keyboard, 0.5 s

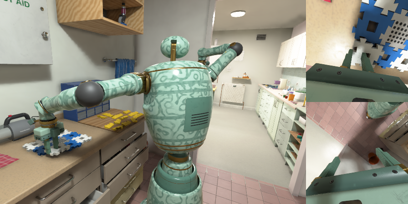R 409 117 1390, 0 100 0, -86 0 -51, 110. L -455 413 678, 1 100 1, 37 -1 93, 27. Base. Camera 445, 1 24 97, 100 -4 0

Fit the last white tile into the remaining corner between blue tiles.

L> a3 f6 s3 e3 j1 x13
